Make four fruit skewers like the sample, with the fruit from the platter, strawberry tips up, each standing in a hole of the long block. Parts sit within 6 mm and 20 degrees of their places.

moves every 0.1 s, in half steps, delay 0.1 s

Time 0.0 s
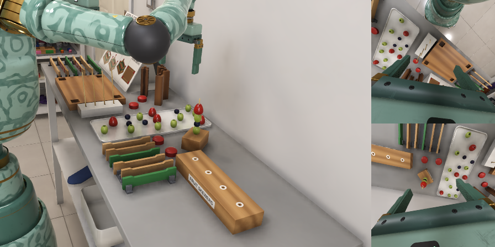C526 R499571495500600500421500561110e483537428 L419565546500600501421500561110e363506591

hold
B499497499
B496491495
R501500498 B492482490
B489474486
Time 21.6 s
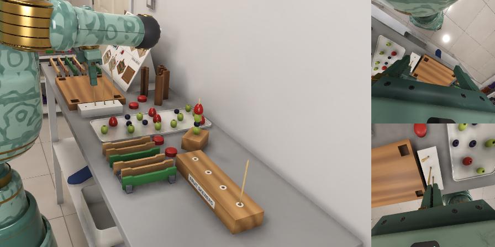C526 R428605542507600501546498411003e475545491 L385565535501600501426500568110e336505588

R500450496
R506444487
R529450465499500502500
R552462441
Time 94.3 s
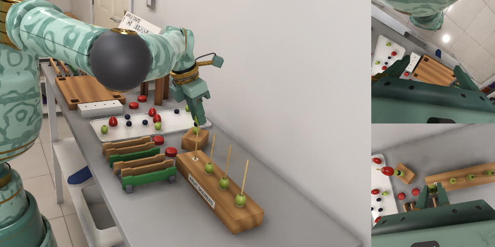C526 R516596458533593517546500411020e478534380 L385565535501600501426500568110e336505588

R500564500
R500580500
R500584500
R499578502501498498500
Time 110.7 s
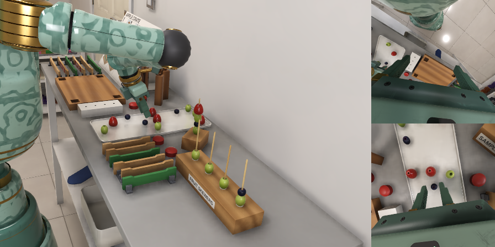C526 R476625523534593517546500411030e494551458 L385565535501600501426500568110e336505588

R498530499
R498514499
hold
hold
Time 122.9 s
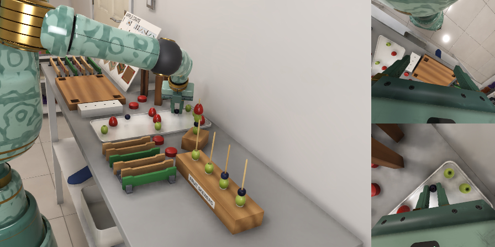C526 R502631553502593537600500495017e490555465 L385565535501600501426500568110e336505588

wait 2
R501484498
R500464496
R503436486500506500500
R504416469500514500500e527442460
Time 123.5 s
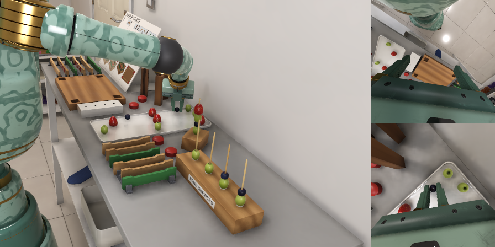C526 R502626552502593537600500495017e492551462 L385565535501600501426500568110e336505588

R507408450500520500500
R509410433500524500500
R512418421500526500500
R513424415499528502500
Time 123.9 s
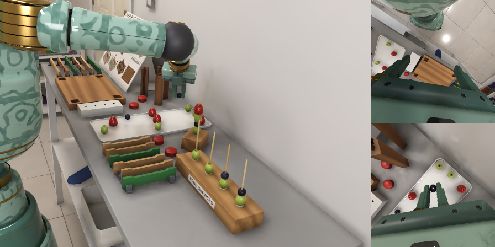C526 R504607540508593537598499480017e498539448 L385565535501600501426500568110e336505588

R512432408499530502500
R512438403499532502500
R515446398499534502500
R515454394499534502500
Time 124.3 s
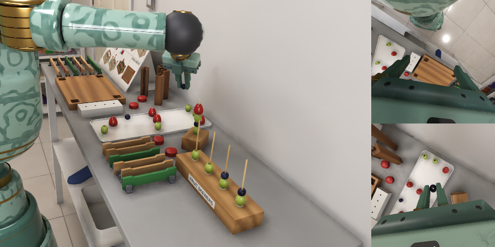C526 R506593521516592535591500459017e499532428 L385565535501600500426500568110e336505588

R517462390498534499500
R516470387498534499500
R514476386497534501500
R515482385499532502500
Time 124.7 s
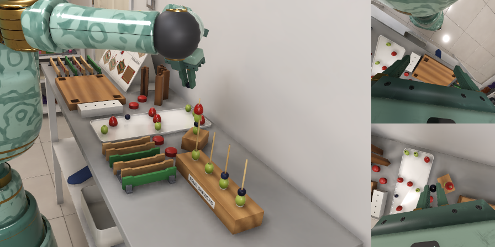C526 R510586498524592530578500438017e495531407 L385565535501600500426500568110e336505588

R516490383499532502500
R516496383497532501500
R516502383498530499500
R516506383498528499500
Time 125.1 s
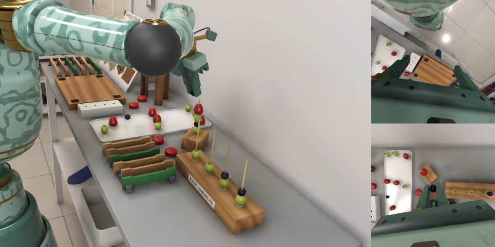C526 R513584474529593524562500422017e484534388 L385565535501600501426500568110e336505588

R515510385497524501500e429528422
R512514390497520501500e428530433
R510514413500516500500e437530446
R507510436e453514463
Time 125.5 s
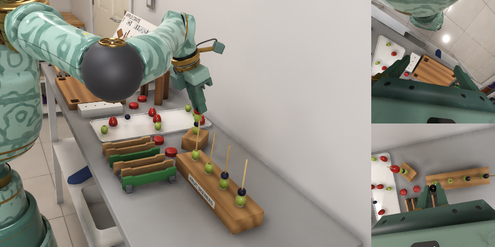C526 R516586451533593518548500413017e470540373 L385565535501600501426500568110e336505588

R504508462497504501500e474508480
R503504481
R502502492
hold
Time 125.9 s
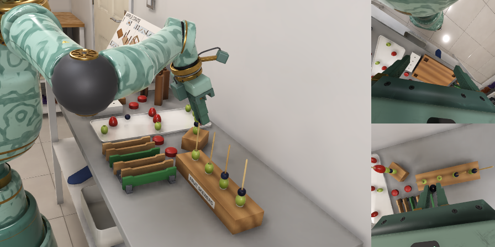C526 R516588444533593517546500411017e466541370 L385565535501600501426500568110e336505588

R499502497
hold
R500502500
R500502500
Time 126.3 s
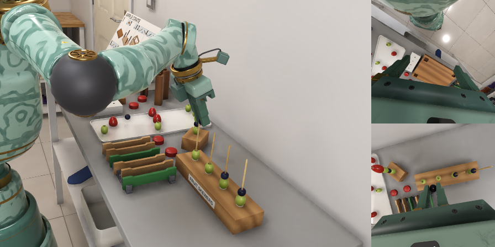C526 R517588444533593517546500411017e466541370 L385565535501600501426500568110e336505588

hold
hold
hold
R513500497
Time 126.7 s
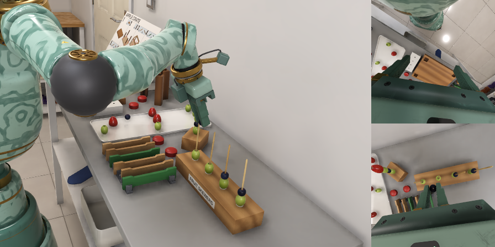C526 R517589444533593517546500411017e466541370 L385565535501600501426500568110e336505588

R525502495
R533504492
R530504493
R522506495
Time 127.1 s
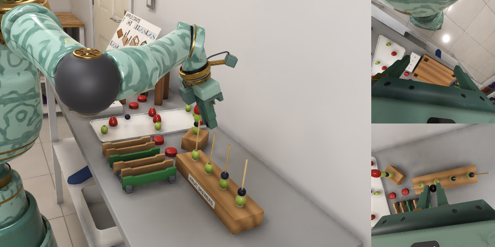C526 R523590442533593517546500411017e468541371 L385565535501600501426500568110e336505588

R513508496
R506510496
R501514498
R500518500
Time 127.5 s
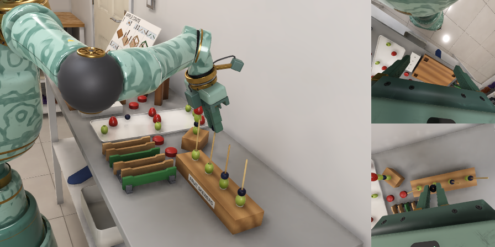C526 R525593442533593517546500411017e468541372 L385565535501600501426500568110e336505588

R499522502
R497528501
R497536501
R497550501e499510502
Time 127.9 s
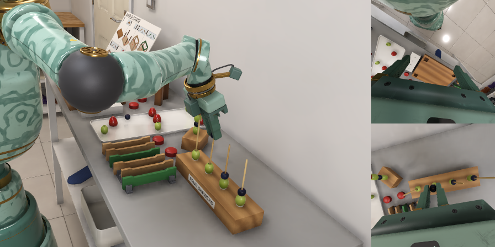C526 R524598442533593517546500411017e468540372 L385565535501600501426500568110e336505588

R497562501
R497562501
R496558500
R496542500
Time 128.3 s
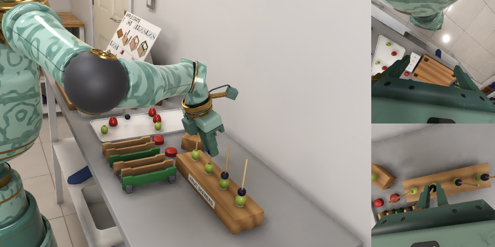C526 R524611442533593517546500411017e470541373 L385565535501600501426500568110e336505588

R497524501
hold
R498502499
hold
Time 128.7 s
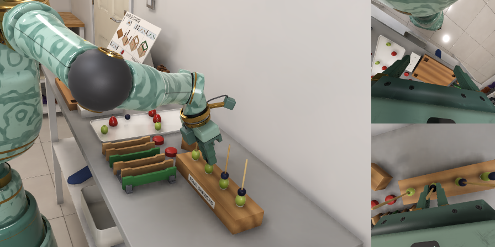C526 R524615442533593517546500411017e471541374 L385565535501600501426500568110e336505588

hold
R500500500500498500513
hold
hold
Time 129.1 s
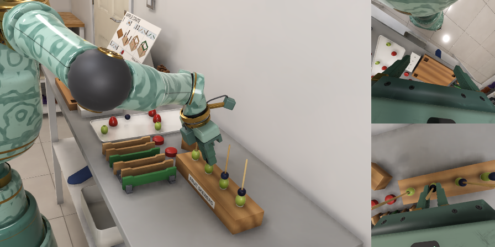C526 R524615442533593517547500411030e471541374 L385565535501600501426500568110e336505588

hold
R498496499
R489486499501502498500
R477476502501504498500
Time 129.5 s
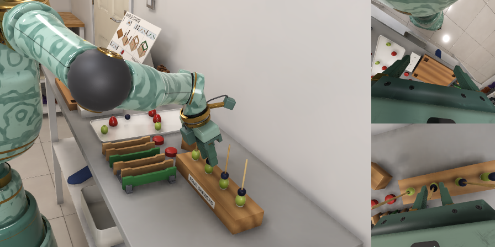C526 R523614442533593517546500411030e470541373 L385565535501600501426500568110e336505588

R456464521500512500500
R437458545502524501500e514498512
R431462566502534501500e545488536
R435474577500538500500e571480564
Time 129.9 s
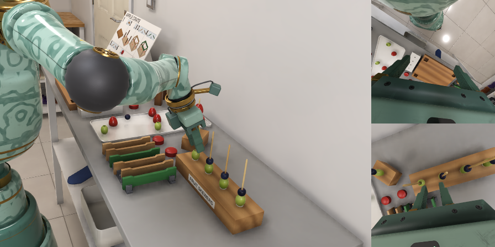C526 R511606450536593512532500405030e473540376 L384565535500600501426500568110e336505588

R438484579499538502500
R444488577502538501500
R447492574502540501500
R450494573502540501500
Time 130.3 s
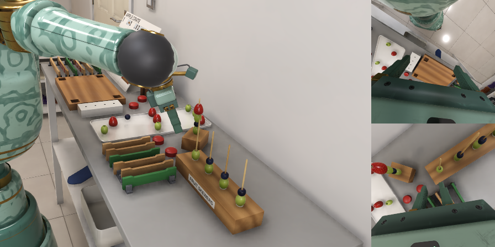C526 R500603466538593501504500400030e490535396 L385565535500600501426500568110e336505588

R453498573502540501500e554470630
R455500569501540503500e539466633
R454502566501540503500
R454502566502540501500
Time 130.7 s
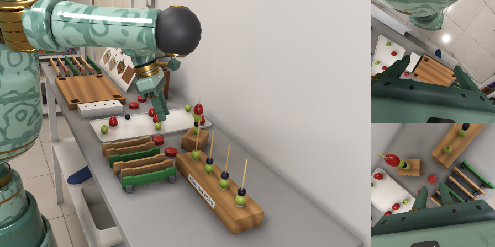C526 R490603481536593490475500403030e499528424 L385565535500600501426500568110e336505588

R455504569502540501500
R455506569502538501500
R455508569501538503500
R454508571501538503500
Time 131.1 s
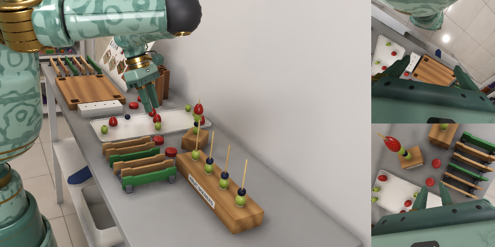C526 R480605497531593479445500416030e497524450 L385565535500600501426500568110e336505588

R455512573502540501500
R454514575500540500500
R450518578500538500500
R448524581502536501500
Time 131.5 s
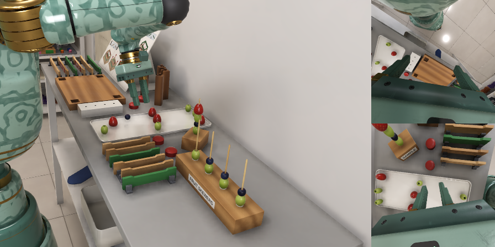C526 R471607512526592471426500433030e489524471 L385565535500600501426500568110e336505588

R447534583502536501500
R450540582502534501500
R461540565502524501500
R474536543502512501500
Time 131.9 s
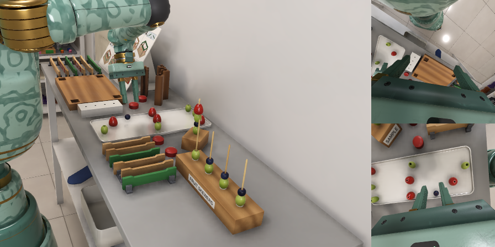C526 R461615528518592466412500452030e478531488 L385565535501600501426500568110e336505588

R488524521502504501500
R496514509
R498506504
hold
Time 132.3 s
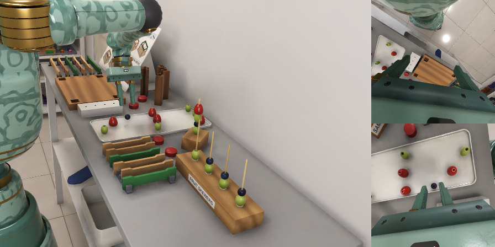C526 R459619532517593466411500454030e475535491 L385565535501600501426500568110e336505588

R500500500
hold
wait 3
R502510496
R504522496
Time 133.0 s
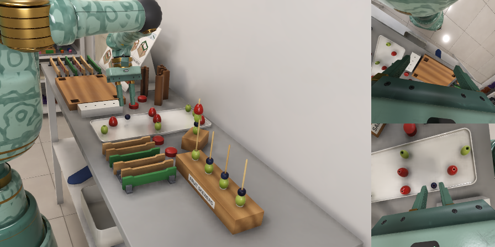C526 R459620532517593467411500454030e475536491 L385565535501600501426500568110e336505588

R504538497
R503548499
R498544499
R498530499
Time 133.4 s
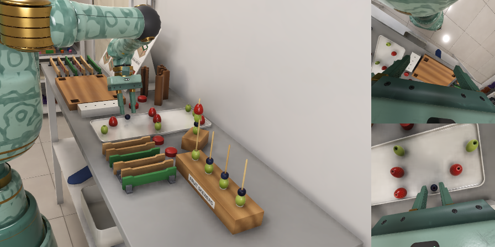C526 R460629531517593466411500454030e474542492 L385565535501600501426500568110e336505588

R500514500
hold
R498500499
R498500499500500500486
hold
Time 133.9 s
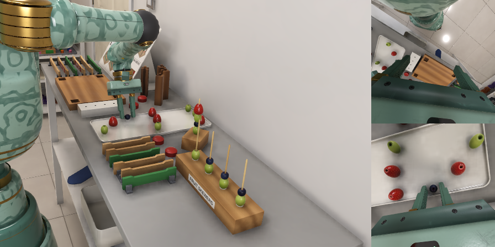C526 R460631531517593467411500454019e474544492 L385565535501600501426500568110e336505588

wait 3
R501498498500500500497
hold
hold
R498500499
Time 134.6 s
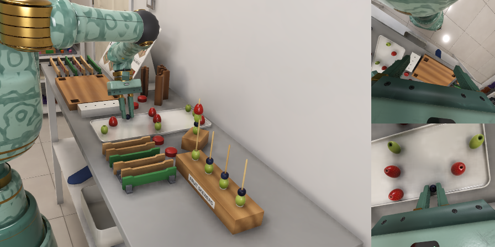C526 R460631531517593467411500454017e474544492 L385565535501600501426500568110e336505588

R498498499
R500484500
R504468497500498500500
R514448480500488500500
R527434460500474500500
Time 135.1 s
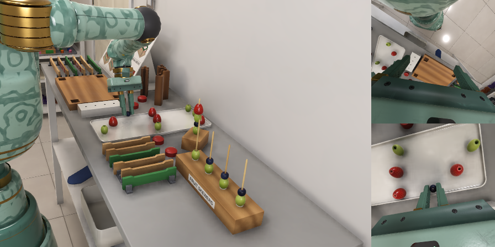C526 R461625530518593467413500451017e476539490 L385565535501600501426500568110e336505588

R537436447500466500500
R543446441500462500500
R543454441498462499500
R540460442498462499500
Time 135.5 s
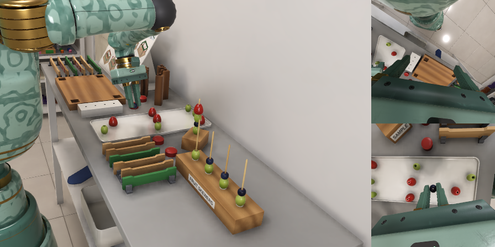C526 R469613518526593474429500430017e487529477 L385565535501600501426500568110e336505588

R538466445498462499500
R538468445501462498500
R537470447501462498500
R537472449498462499500
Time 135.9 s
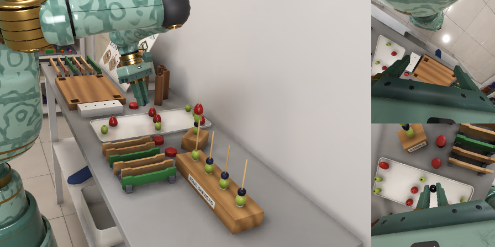C526 R477606507533593483452501413017e494525461 L385565535501600500426500568110e336505588

R537474449498462499500
R535474448498462499500
R535474448498462499500
R535476448498462499500
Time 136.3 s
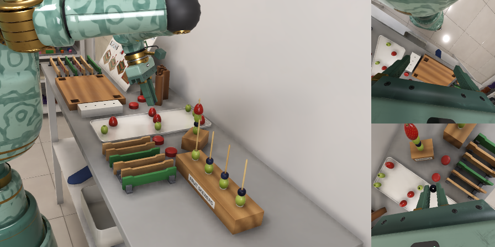C526 R485601496536593492478500402017e499525442 L385565535501600500426500568110e336505588

R537476447499462497500
R537476447499462497500
R537476444500462500500
R538478441500462500500
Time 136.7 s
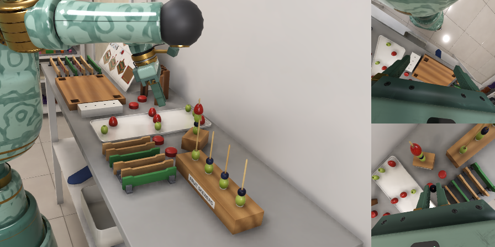C526 R492596485537593503506500400017e498528418 L385565535501600500426500568110e336505588

R540478437499462497500
R542476434498462499500
R546474429498462499500
R548476426498466499500
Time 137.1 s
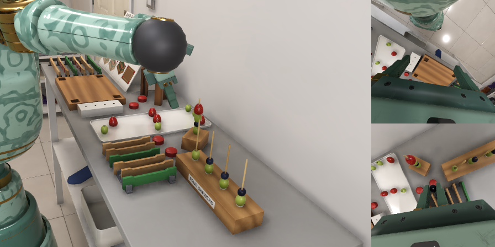C526 R502590469534593514537501407017e487534392 L385565535501600500426500568110e336505588

R540482433498474499500
R530488448498484499500
R520492470
R512496486
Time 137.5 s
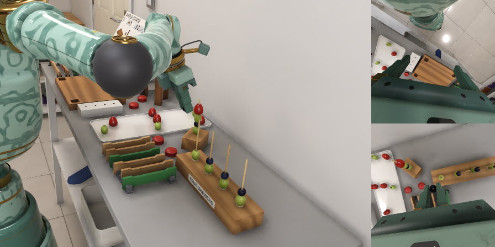C526 R508588460533593517546500411017e477538380 L385565535501600501426500568110e336505588

R504500493
hold
R499502497
hold
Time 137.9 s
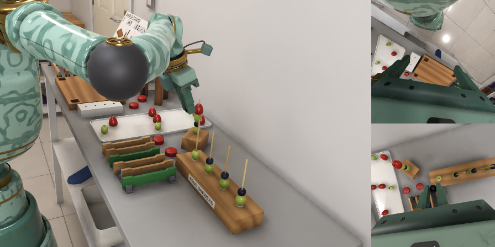C526 R508588459533593517546500411017e477538379 L385565535501600501426500568110e336505588

R500502500
R500502500
hold
hold
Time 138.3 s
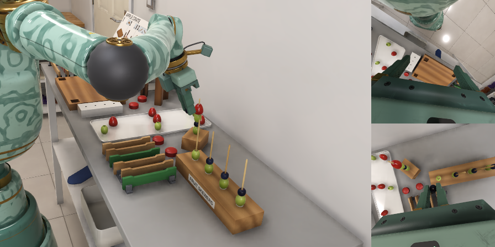C526 R508589459533593517546500411017e477538379 L385565535501600501426500568110e336505588

hold
R513500497
R524502496
R530502495
R528504494
